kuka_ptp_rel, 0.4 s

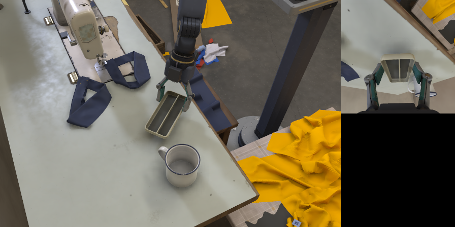R joints 13 60 31 102 -73 15 32, 589 117 58, 28 20 -94, -61 79 -1, 70. Camera 881 671 812, -28 -54 -79, -90 44 1

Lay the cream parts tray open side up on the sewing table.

PTP_REL {A1 -24.65, A2 -0.35, A3 -33.33, A4 1.89, A5 11.11, A6 -27.03, A7 10.17}
GRIP(60.7)
